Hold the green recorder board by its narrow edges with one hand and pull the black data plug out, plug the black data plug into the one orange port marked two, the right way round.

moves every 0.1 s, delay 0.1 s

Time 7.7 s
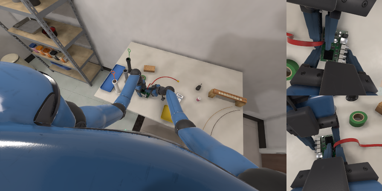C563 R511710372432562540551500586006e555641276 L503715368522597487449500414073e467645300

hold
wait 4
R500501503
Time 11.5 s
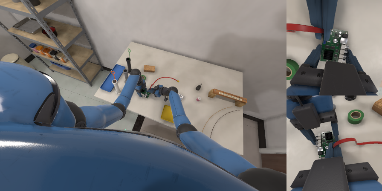C563 R516708369432562540551500586005e558643272 L503715368522597487449500414073e467645300

R500506502
R500506502
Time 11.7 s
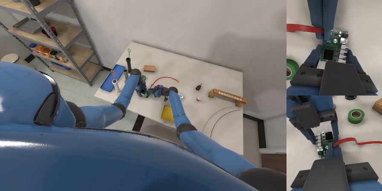C563 R516709369432561540551500586005e558643272 L503715368522597487449500414073e467645300

R500506501
hold
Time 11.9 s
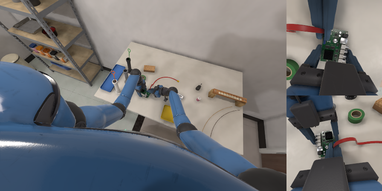C563 R516709370432561540551500586005e558643273 L503715368522597487449500414073e467645301

hold
R500507502
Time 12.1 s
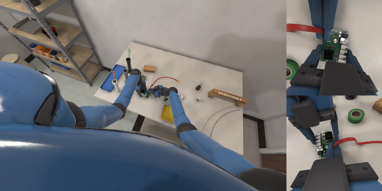C563 R516709370432561540551500586005e558643273 L503715368522597487449500414073e467645301

R499509502
R499510502
